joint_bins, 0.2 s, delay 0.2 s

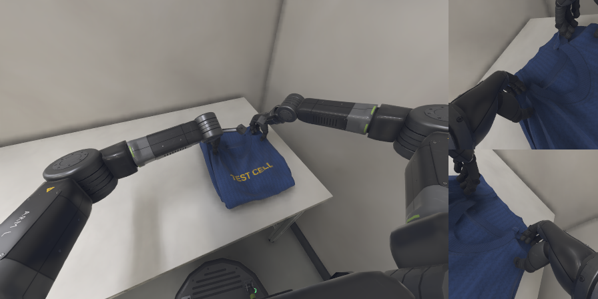R joints 94 53 -107 87 76 -39 26, 588 -280 874, 0 0 -100, 95 31 0, 42, tips 15 18 124, 21 75 125, 4 75 125, -12 76 121, -27 78 109. L joints 77 5 -85 78 39 -75 69, 557 -80 869, 0 0 -100, -99 14 0, 42, tips 15 -18 125, 21 -75 125, 4 -75 125, -13 -76 121, -27 -78 109. Torso joints 278. Base. Head -12 45. Camera 99 -19 1366, 65 -14 -74, -21 -98 1

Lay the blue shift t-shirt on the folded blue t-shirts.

128 128 128 129 127 128 129 111 128 128 128 128 128 128 128 128 128 128 128 128 128 128 128 128 128 128 128 128 128 128 112 128 128 128 128 128 128 128 128 128 128 128 128 128 128 128 128 128 128 128 128 128
